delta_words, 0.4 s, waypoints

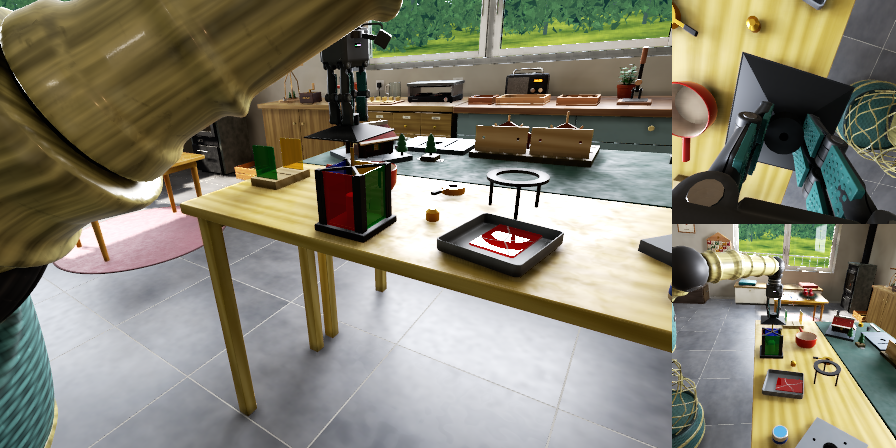R 18 98 786, 0 100 0, -62 0 -79, 34. Camera 334, -3 38 92, 100 7 0

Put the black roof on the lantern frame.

R right 2 down 8 near 2 tipaway 0 close 34
